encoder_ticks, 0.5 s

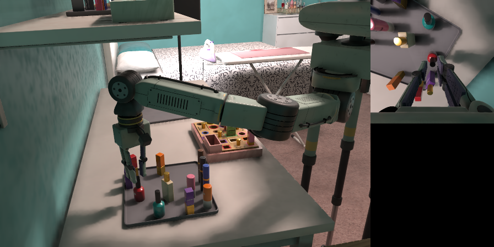R joints -20 100 82 64 -95 -101 39, 844 -137 896, 0 0 -100, 99 10 0, 23. Torso joints 587. Base. Camera 1073 562 1344, -45 -80 -39, -86 50 -4
1820,3181,2986,2778,962,900,2490,23,587,0,0,2048

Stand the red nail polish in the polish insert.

1814,3158,2992,2796,978,916,2482,23,587,0,0,2048
